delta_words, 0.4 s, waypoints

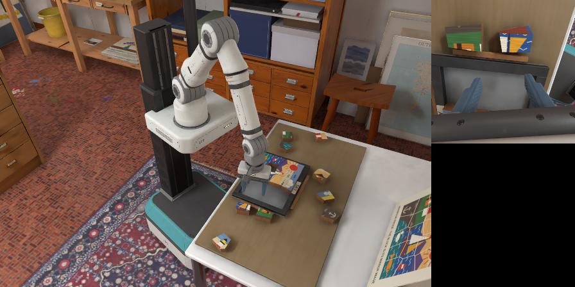R 100 999 899, 0 100 0, -95 0 31, 64. Base. Camera 1078, -3 65 76, 100 4 0

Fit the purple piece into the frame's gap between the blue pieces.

R left 43 down 10 near 45 ccw 3 B500500500
